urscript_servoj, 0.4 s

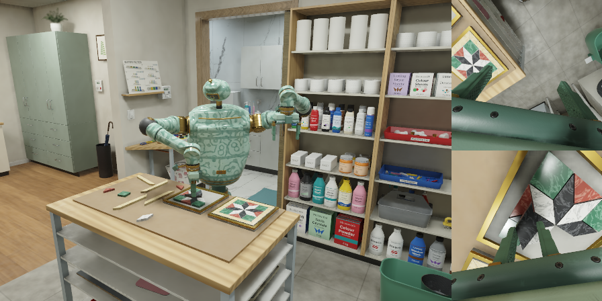R joints 109 34 -118 98 121 -81 -12, 494 -180 954, 0 0 -100, -100 -8 0, 33. L joints 126 48 -94 89 162 -138 96, 482 285 1218, 0 1 -100, 0 100 1, 110. Torso joints 340. Base. Camera 1949 -209 1555, -96 13 -26, 13 99 0
servoj([1.9099, 0.5960, -2.0591, 1.7052, 2.1166, -1.4148, -0.2079]) # right
rq_move(178) # right
servoj([2.2022, 0.8307, -1.6481, 1.5544, 2.8253, -2.4000, 1.6725]) # left
rq_move(0) # left
set_torso([0.340])
set_base([0.000, 0.000, 0.0000])

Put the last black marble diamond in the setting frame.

servoj([1.9213, 0.4650, -2.0771, 1.8144, 2.0681, -1.3468, 0.0096]) # right
rq_move(198) # right
servoj([2.2070, 0.8304, -1.6488, 1.5546, 2.8287, -2.4016, 1.6745]) # left
set_torso([0.338])
set_base([0.000, 0.000, -0.0001])
